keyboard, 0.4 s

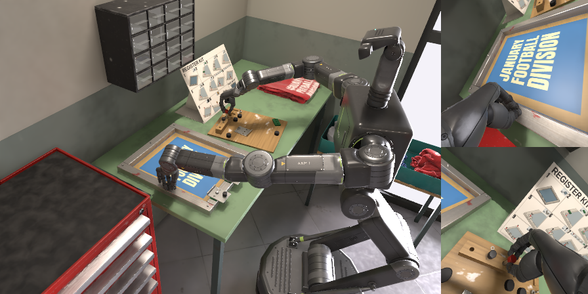R 74 892 1446, 0 100 0, -87 0 50, 10, tips 15 32 124, 24 58 126, 6 57 125, -10 40 60, -21 40 54. L -142 936 934, 4 99 -16, 33 -17 -93, 0, tips 13 -47 122, 21 -44 123, 5 -49 123, -12 -51 122, -28 -88 110. Base. Camera 975, 3 61 79, 100 -5 0

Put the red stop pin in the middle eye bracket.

R> a6 r38 s87 x10 thumb 0 2 -1 index -1 -2 0 middle -1 -1 0 ring 0 1 -1 little 0 1 -2
